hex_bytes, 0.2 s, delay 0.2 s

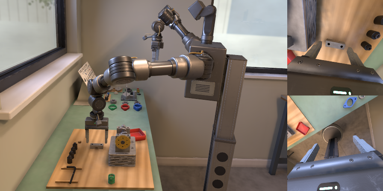R 91 260 1609, 0 100 0, 22 0 98, 110. L -203 617 1148, 0 100 0, -100 0 -5, 82. Base. Camera 1533, 2 30 95, 100 -6 0

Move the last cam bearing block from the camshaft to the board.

8008008008008008000009106F75A8800800800404800800800
